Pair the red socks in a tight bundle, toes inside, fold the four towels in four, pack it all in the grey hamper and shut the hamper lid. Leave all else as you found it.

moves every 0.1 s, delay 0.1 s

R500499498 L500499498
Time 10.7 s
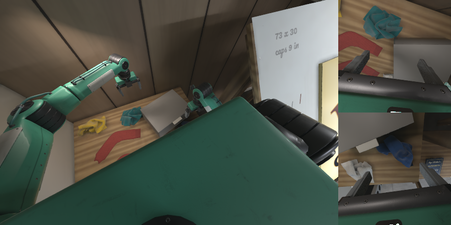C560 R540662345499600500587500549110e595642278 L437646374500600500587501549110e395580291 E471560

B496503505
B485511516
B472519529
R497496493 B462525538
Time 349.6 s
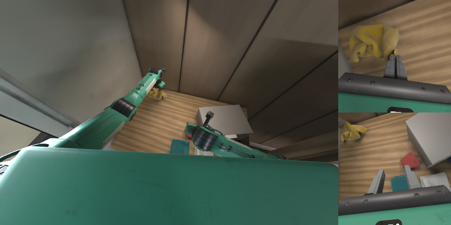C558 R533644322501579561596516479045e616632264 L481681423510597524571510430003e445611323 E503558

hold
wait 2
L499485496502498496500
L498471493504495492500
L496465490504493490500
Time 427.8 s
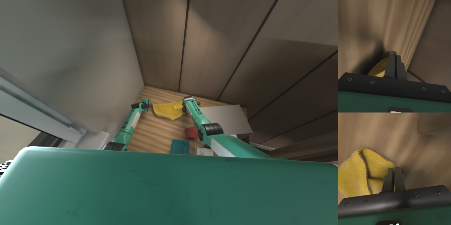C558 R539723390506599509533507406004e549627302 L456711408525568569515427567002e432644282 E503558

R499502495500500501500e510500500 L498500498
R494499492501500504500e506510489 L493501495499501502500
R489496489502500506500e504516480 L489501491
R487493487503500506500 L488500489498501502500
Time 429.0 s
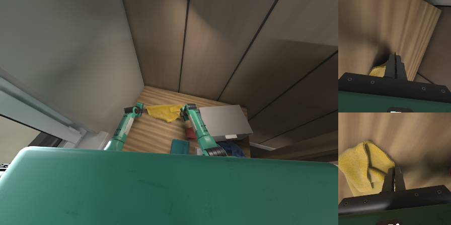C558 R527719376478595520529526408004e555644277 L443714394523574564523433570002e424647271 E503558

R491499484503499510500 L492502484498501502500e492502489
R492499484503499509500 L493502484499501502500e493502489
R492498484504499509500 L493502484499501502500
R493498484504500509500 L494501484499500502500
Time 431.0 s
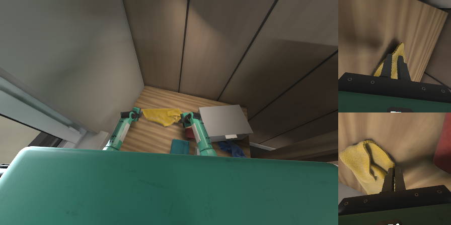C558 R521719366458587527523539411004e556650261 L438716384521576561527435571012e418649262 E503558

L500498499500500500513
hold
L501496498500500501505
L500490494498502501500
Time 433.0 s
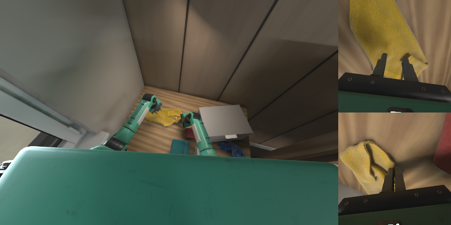C558 R521719366458587527523539411004e556650260 L479704381521597513569476568034e431642286 E503558

L528505502496505502500
L525507501497504501500
L524509501497503501500
L521511501497503502500
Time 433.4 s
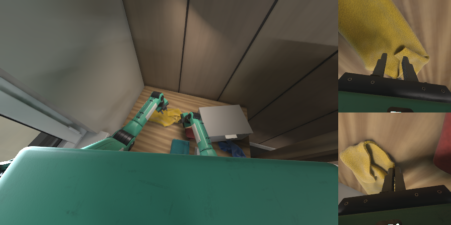C558 R521719366458587527523539411004e556650260 L490707382519598505575482563034e441637295 E503558

L518511500497504502500
L511507499
L504502499499501500500
hold
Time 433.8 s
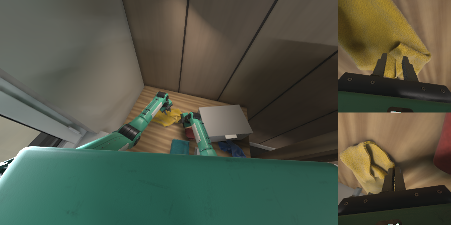C558 R520719366458587527523539411004e556650260 L496712382517599500578486561034e448633300 E503558

hold
hold
L501507498
L503514497
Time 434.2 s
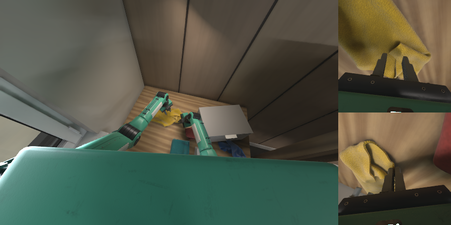C558 R521719366458587527523539411004e556650260 L497712382517598500578486561034e449633301 E503558

L504516497
L503513498
L502510498
L501508498
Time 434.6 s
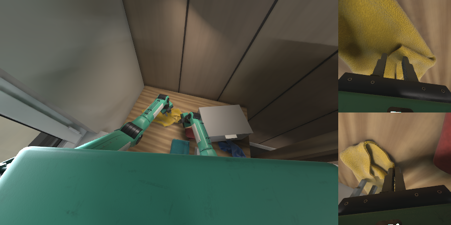C558 R521719366458587527523539411004e556650260 L498718382517598500578486561034e452631302 E503558

L500506499
L500505499
hold
hold
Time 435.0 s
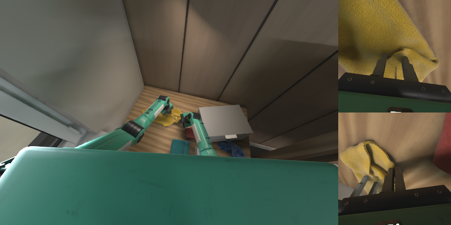C558 R521719366458587527523539411004e556650260 L498721382517598500578486561034e454630303 E503558

hold
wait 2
L499499498
hold
hold
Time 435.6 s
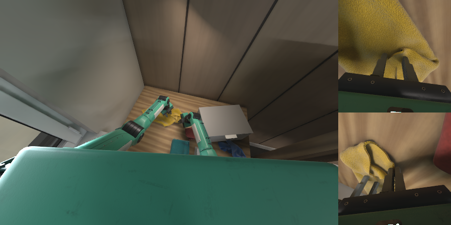C558 R521719366458587527523539411004e556650260 L498721382517598500578486561034e454630303 E503558

hold
L500499499
L501500500500500500490
L502500500500500500490
L503499500500500500490
L503499500
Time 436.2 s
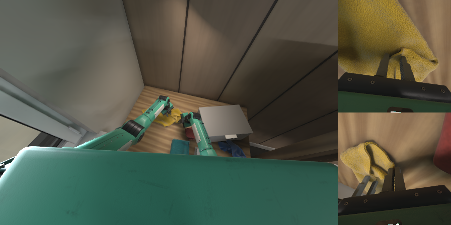C558 R521719366458587527523539411004e556650260 L499722382517598500578486561024e454629304 E503558

L504499501500500500490
L504499501500500500490
L504499500500500500494
L503499499500500500495
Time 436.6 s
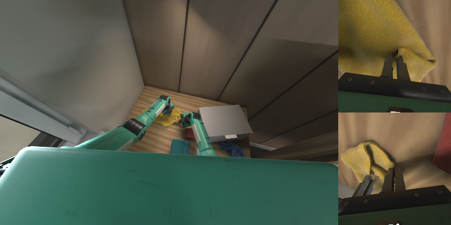C558 R521719366458587527523539411004e556650260 L500722383517598500578486561010e456627306 E503558

L502499499
hold
hold
L500499499
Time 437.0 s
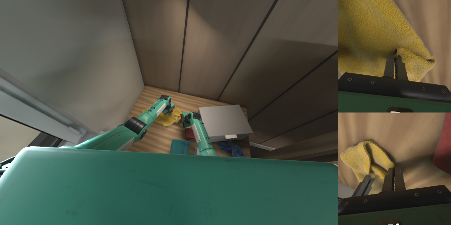C558 R521719366458587527523539411004e556650260 L501722383517598500578486561004e457626307 E503558

hold
hold
hold
L499494499
L498489498
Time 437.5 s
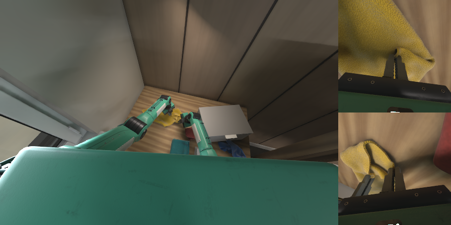C558 R521719366458587527523539411004e556650260 L501722383517598500578486561004e457626307 E503558

L497487498
L496487498500499500500
L494485498501497498500e487507494
L493484498501495497500e484510491
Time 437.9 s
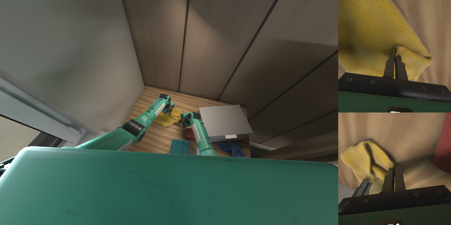C558 R521719366458587527523539411004e556650260 L500717383517598500578486561004e454629304 E503558

L490485497501493497500e484511490
L490484498501493497500
L487484497501493497500
L486484497501493497500
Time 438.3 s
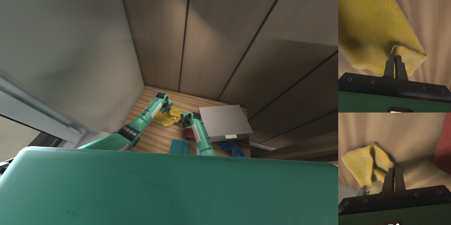C558 R521719366458587527523539411004e556650260 L497711383521598503572482568004e447634299 E503558

L483484497501493497500
L482483498501494496500
L480482497501494496500
L480483497501494497500
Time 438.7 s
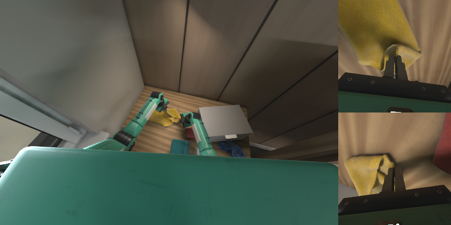C558 R521719366458587527523539411004e556650260 L490705382525597507564478574004e441639293 E503558

L487489497501496499500
hold
L500499499
hold
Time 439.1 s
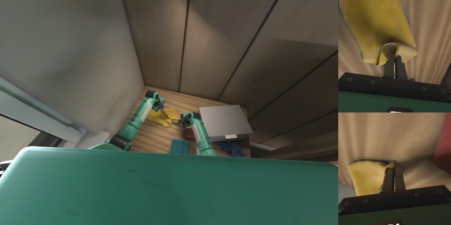C558 R521719366458587527523539411004e556650261 L485700382527596510559475577004e437641290 E503558

hold
hold
R498492499504494497500 L496492498501499498500
R496484500507488494500 L493485498501498497500
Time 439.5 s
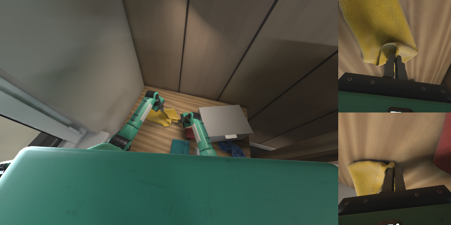C558 R521719366458587527523539411004e556650260 L485700382527596510559475577004e437641289 E503558

R496480500509485493500 L491482498501498497500
R496480500509485493500 L492481498502498498500
R497480500509485493500 L492481498502498498500
R496479501509485492495 L492481497502498498500
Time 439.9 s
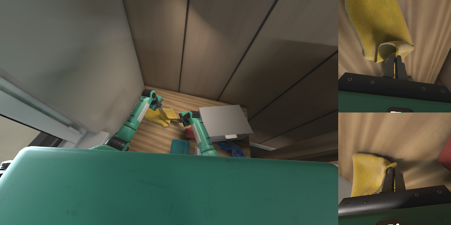C558 R519712366461587529543545422004e559650259 L482694381530594512556472578004e434642287 E503558

R496479500509485492500 L492481497502498497500
R496478500509485493500 L493481497501498497500
R497477500509485493500 L493481497501498497500
R498477500509486492500 L493481496502497497500
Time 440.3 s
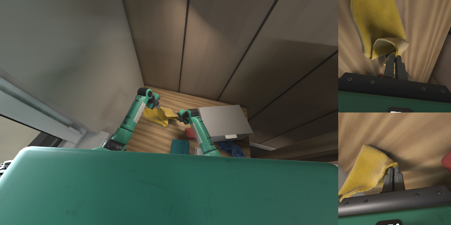C558 R517703366464587533563549440002e563650259 L479686380533593516552468579004e431643284 E503558

R497477500509486492500 L493481496502497497500
R496476499509485492500 L493480496501497497500
R497476499509485492500 L494480496501497497500
R497475499509485492500 L494480496501497497500
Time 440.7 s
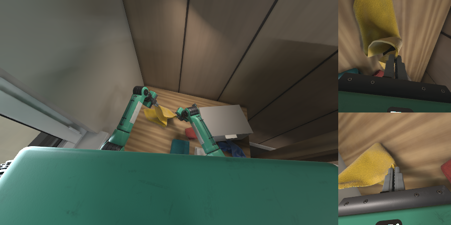C558 R516694367467587537579547461002e568650259 L476678379537591519548464580004e428644282 E503558

R498475499508485492500 L494480496501497497500
R497474498508485491500e517495511 L494479495502497497500e493500497
R498474498509485491500 L494480495502497497500
R498474498509485492500 L494480495501497497500
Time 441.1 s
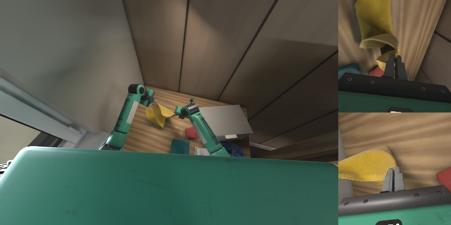C558 R515684366469586541591540485002e575649262 L473670378539589522543461582004e426645279 E503558

R498474498508485492500 L494479495501497497500
R498473498508485492500 L495479494501497497500
R498473497508485491500 L495479494502497497500
R498473497508485491500 L496479493502497497500
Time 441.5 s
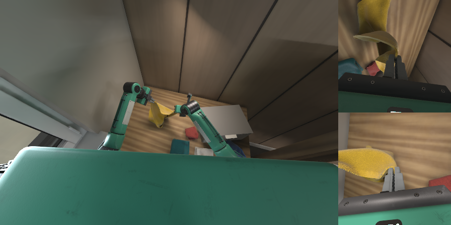C558 R514673366470584545595529509002e581647265 L470662376542587526537458583004e425645278 E503558

R498472496508485491500 L496478493501497497500
R498472495508485492500 L495478493501497497500
R498471494508485492500 L495478493502498498500
R498471494508485491500 L496478492502498498500
